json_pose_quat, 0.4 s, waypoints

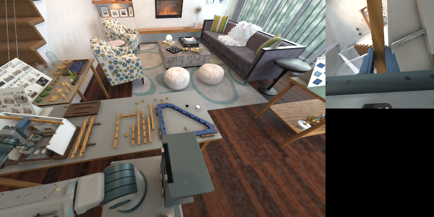R 652 -387 221, -1 -100 0, 37 0 -93, 19. Base. Head -97 49. Camera -86 72 741, -8 -66 -75, -99 12 0
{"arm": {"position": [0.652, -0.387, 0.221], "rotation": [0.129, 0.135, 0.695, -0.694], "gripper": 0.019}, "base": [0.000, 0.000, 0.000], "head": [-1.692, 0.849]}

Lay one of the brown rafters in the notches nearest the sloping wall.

{"arm": {"position": [0.652, -0.387, 0.211], "rotation": [0.128, 0.135, 0.695, -0.695], "gripper": 0.000}, "head": [-1.691, 0.849]}
